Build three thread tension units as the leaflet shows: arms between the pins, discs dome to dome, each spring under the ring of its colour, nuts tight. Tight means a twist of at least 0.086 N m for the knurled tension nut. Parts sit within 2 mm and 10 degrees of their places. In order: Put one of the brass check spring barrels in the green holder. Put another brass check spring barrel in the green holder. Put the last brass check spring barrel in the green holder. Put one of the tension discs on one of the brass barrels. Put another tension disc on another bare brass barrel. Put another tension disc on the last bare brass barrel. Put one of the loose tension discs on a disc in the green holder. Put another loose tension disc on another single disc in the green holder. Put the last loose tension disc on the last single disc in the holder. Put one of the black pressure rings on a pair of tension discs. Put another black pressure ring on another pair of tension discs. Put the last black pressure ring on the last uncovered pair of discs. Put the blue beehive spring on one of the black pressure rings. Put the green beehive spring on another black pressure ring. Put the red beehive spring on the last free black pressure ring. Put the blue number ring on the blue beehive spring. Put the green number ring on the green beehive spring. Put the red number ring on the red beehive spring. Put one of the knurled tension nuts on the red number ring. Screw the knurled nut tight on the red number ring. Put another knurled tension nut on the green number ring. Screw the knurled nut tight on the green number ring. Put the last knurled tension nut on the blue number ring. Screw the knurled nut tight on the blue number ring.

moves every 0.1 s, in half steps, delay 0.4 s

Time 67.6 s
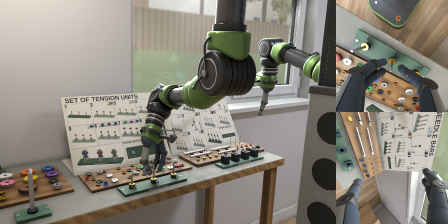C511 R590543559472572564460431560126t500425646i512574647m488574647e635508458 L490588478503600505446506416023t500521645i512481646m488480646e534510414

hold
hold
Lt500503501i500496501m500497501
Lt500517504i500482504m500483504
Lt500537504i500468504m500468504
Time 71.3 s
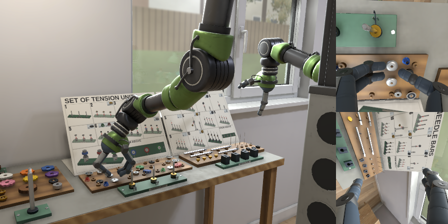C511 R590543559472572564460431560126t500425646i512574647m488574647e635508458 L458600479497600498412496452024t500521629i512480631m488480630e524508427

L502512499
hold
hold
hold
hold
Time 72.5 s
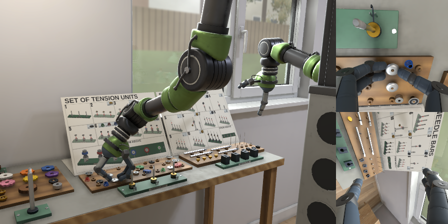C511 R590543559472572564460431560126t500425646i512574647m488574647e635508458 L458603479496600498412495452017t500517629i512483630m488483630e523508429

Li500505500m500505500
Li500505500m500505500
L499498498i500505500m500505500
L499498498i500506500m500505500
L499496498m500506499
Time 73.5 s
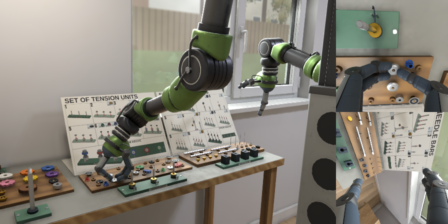C511 R590543559472572564460431560126t500425646i512574647m488574647e635508458 L458603479496600498412495452010t500518630i512492632m488491632e523508428

L499494498
L499490498
L501480498
L501470498
L508454493
L519442488
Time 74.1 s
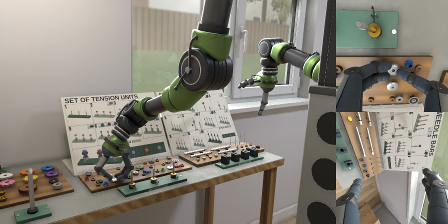C511 R590543559472572564460431560126t500425646i512574647m488574647e635508458 L458602479496600498412495452009t500517629i512491631m488490631e524508428

L542436473
L564440456
L572456447
L569474450
L553490461
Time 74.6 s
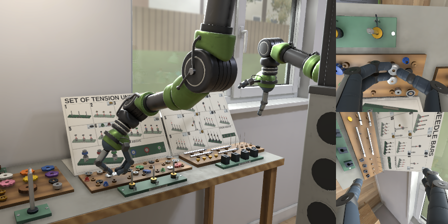C511 R590543559472572564460431560126t500425646i512574647m488574647e635508458 L460595478496600498412495452009t500517629i512491631m488490631e528509422

L536500473
L521504486
hold
hold
hold
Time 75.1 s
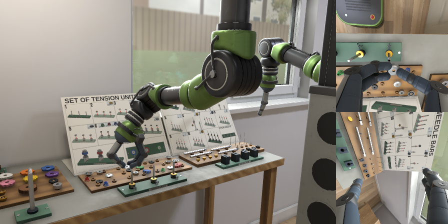C511 R590543559472572564460431560126t500425646i512574647m488574647e635508458 L472588469496600498412495452009t500517629i512491631m488490631e537509410

hold
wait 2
L503502497
L506504498
L506508498
L506510498
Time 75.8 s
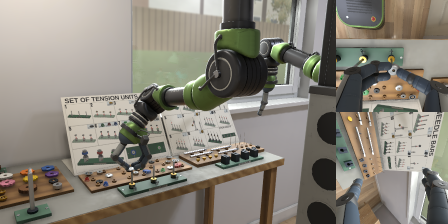C511 R590543559472572564460431560126t500425646i512574647m488574647e635508458 L474589468496600498412495452009t500517629i512491631m488490631e538509409

L504514499495500506500
L504514499493500512500
L502514499
L502512499495500506500
L500508500496500493500
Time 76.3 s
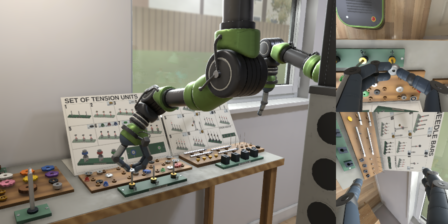C511 R590543559472572564460431560126t500425646i512574647m488574647e635508458 L474590468495600497412495452009t500517629i512491631m488490631e538509409

L498504499497500482500
L498500499506500479500
L499500496516500485500
L501500498519500501500
L503500497515500514500
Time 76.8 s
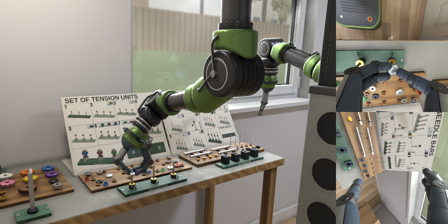C511 R590543559472572564460431560126t500425646i512574647m488574647e635508458 L474593468496600493412494453009t500517629i512491631m488490631e536509411

L504502499499500519500
L502502499488500516500
L500506500488500503500
L500508500496500493500
L499512498
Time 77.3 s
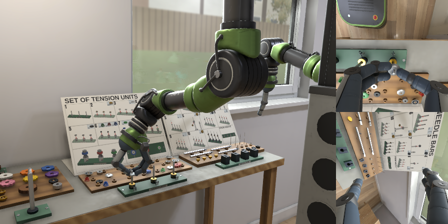C511 R590543559472572564460431560126t500425646i512574647m488574647e635508458 L475593468495600502412496452009t500517629i512491631m488490631e538509408

L499512498502500493500
L501512498
L501512498
L502512499
L500512500
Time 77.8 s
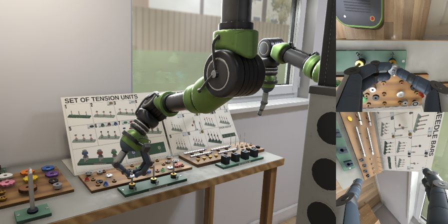C511 R590543559472572564460431560126t500425646i512574647m488574647e635508458 L474595468496600497412495452009t500517629i512491631m488490631e537509411

L500512500
L501512498
L501512498
L501514498
L499514498
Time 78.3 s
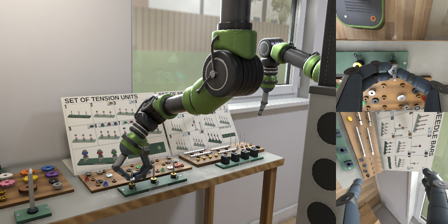C511 R590543559472572564460431560126t500425646i512574647m488574647e635508458 L474598468496600498412496452009t500517629i512491631m488491631e536509412

L500512500
hold
hold
hold
hold
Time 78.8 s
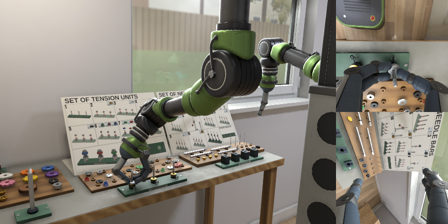C511 R590543559472572564460431560126t500425646i512574647m488574647e635508458 L474601468496600498412496452009t500517629i512491631m488490631e535510412

hold
Li500502499m500502499
Lt500500499i500497499m500497499
Lt500503500i500491500m500492500
L501500498t500504500i500489500m500490500
Li500490500m500491500
Li500495500m500495500
Lm500498500
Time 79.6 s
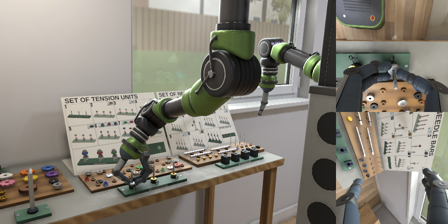C511 R590543559472572564460431560126t500425646i512574647m488574647e635508458 L474601468496600498412496452014t500518629i512487630m488487630e535510413

hold
L502494499
L502486499
L502468499
L502446499
L492434509500502500500
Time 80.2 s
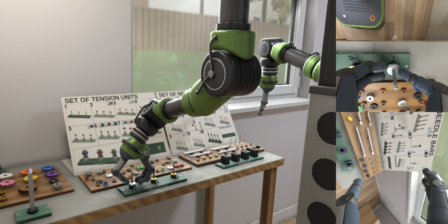C511 R590543559472572564460431560126t500425646i512574647m488574647e635508458 L474601468496600498412496452024t500521629i512480631m488480631e535510413

L474436524500504500500
L449454546500506500500
L427478563500506500500
L417502572500506500500
L412518576500506500500
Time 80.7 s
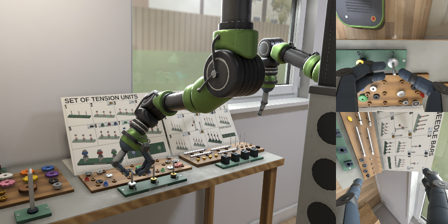C511 R590543559472572564460431560126t500425646i512574647m488574647e635508458 L472590470496600498412496453024t500521629i512480631m488480631e537509411

L420530569501506502500
L435538555501506502500
L456540536
L475536520
L488526510
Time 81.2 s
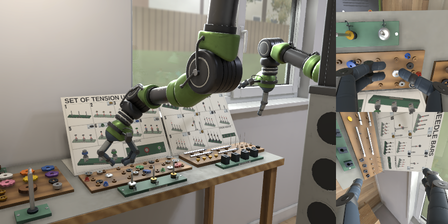C511 R590543559472572564460431560126t500425646i512574647m488574647e635508458 L458592483497600498410496457024t500521629i512480631m488480631e525509427

hold
hold
hold
hold
hold
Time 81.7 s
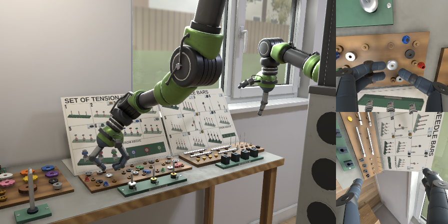C511 R590543559472572564460431560126t500425646i512574647m488574647e635508458 L452598489496600498409496458024t500521629i512480631m488480631e518506435

L502504499
L502508499500502500500
L502512499
L502514499
L500514500
L500514500
L501512498
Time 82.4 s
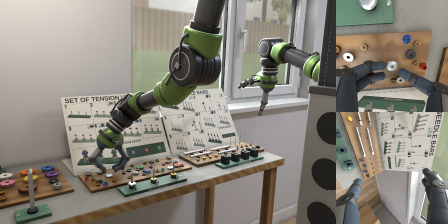C511 R590543559472572564460431560126t500425646i512574647m488574647e635508458 L452600489496600498409495459024t500521629i512480631m488480631e518506436

L501512498
L501510498
hold
hold
hold
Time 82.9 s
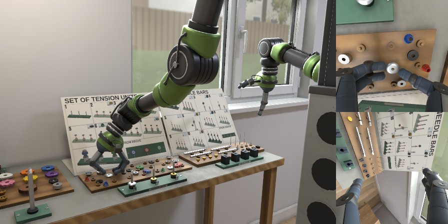C511 R590543559472572564460431560126t500425646i512574647m488574647e635508458 L452603489496600498409495459024t500521629i512480631m488480631e517506437

hold
Lt500495500i500505500m500505500
hold
Li500505500m500505500
Lt500501500i500505500m500505500
Lt500501500i500505500m500505500
Li500505500m500505500
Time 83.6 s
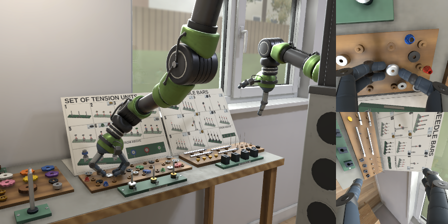C511 R590543559472572564460431560126t500425646i512574647m488574647e635508458 L452603489496600498409495459018t500518629i512483631m488483631e516505438

Li500505500m500499500
L501498498i500505500m500498500
Li500505500
Li500505500
L499498498t500499499i500501499m500501499
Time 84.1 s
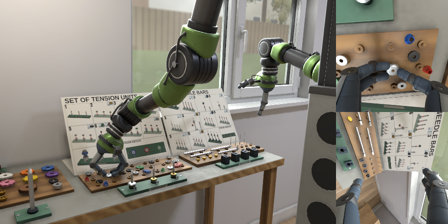C511 R590543559472572564460431560126t500425646i512574647m488574647e635508458 L452603489496600498409495459012t500518629i512489631m488489631e516505438

L499496498t500497498i500502498m500503499
L499494498
hold
hold
Lt500499500i500502499
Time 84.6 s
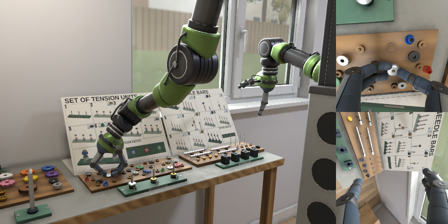C511 R590543559472572564460431560126t500425646i512574647m488574647e635508458 L452603489496600498409495459012t500518629i512492631m488486631e516505438

hold
hold
L500494500
L502490499
L502480499
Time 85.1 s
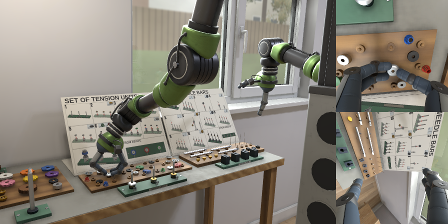C511 R590543559472572564460431560126t500425646i512574647m488574647e635508458 L452603489496600498409495459010t500517629i512491631m488488630e517506437

L506472498
L515458495
L531448491
L558446485
L583450478
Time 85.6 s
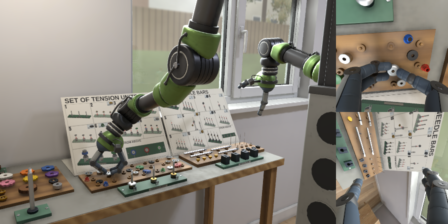C511 R590543559472572564460431560126t500425646i512574647m488574647e635508458 L452601489496600498409495459010t500517629i512491631m488488630e518506436

L605460473t500498499
L614470470
L618480469i500502499
L616488470499498498500
L602494472
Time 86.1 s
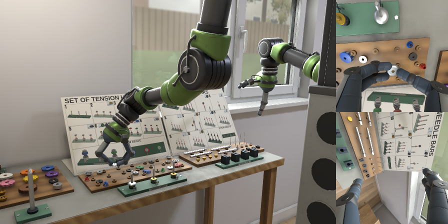C511 R590543559472572564460431560126t500425646i512574647m488574647e635508458 L461591486496600498409495459010t500517629i512491631m488488630e527509425

L587498476
L563502481
L544504487
L526504490
hold
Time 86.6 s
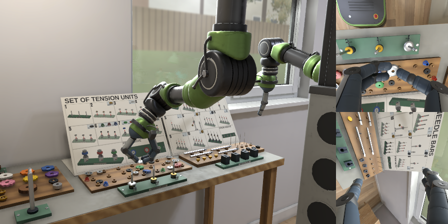C511 R590543559472572564460431560126t500425646i512574647m488574647e635508458 L483588481495600498409495459010t500517629i512491631m488488630e535510412

hold
hold
hold
L502500499
L504502499
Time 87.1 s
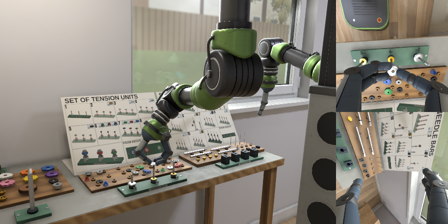C511 R590543559472572564460431560126t500425646i512574647m488574647e635508458 L491589479496600498409496458010t500517629i512491631m488488630e536509409

L504506499
L503510497
L503512497499500504500
L501514498495500510500
L502514499493500512500
L502514499
L502510499498500499500
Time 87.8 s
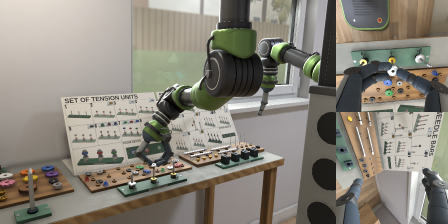C511 R590543559472572564460431560126t500425646i512574647m488574647e635508458 L491590479495600498409495458010t500517628i512491631m488488630e535509409

L500506500496500487500
L498502499500500479500
L499500498511500482500
L499500498519500492500
L501502498519500509500
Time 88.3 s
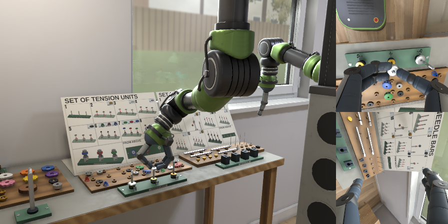C511 R590543559472572564460431560126t500425646i512574647m488574647e635508458 L491593479493600494409491459010t500517628i512491631m488488630e535510411

L501504498508500519500
L502504499493500519500
L502504499486500510500i500501500
L501506502491500497500
L500510500499500490500
